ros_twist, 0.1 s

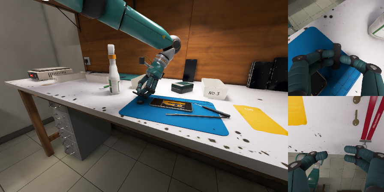R 489 -232 839, 1 -2 -100, 25 -97 3, 35, tips 0 -27 129, 12 26 130, -12 26 130. L 501 303 775, -49 33 -81, 59 81 -2, 12, tips 0 17 129, 12 -12 131, -12 -13 131. Base. Head 34 21. Camera 169 52 926, 77 53 -35, 56 -83 0

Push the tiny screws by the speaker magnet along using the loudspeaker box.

right_twist: {linear: {x: 0.000, y: 0.000, z: 0.000}, angular: {x: 0.00, y: 0.00, z: 0.00}}
right_gripper: {position: 0.035}
right_thumb: {thumb_x: 0.000, thumb_y: 0.000, thumb_z: 0.000}
right_index: {index_x: 0.000, index_y: 0.000, index_z: 0.000}
right_middle: {middle_x: 0.000, middle_y: 0.000, middle_z: 0.000}
left_twist: {linear: {x: 0.000, y: 0.000, z: 0.000}, angular: {x: 0.00, y: -0.02, z: 0.07}}
left_gripper: {position: 0.010}
left_thumb: {thumb_x: 0.000, thumb_y: 0.000, thumb_z: 0.000}
left_index: {index_x: 0.000, index_y: 0.000, index_z: 0.000}
left_middle: {middle_x: 0.000, middle_y: 0.000, middle_z: 0.000}
cmd_vel: {linear: {x: 0.000, y: 0.000}, angular: {z: 0.00}}
head: {pan: 0.00, tilt: 0.00}
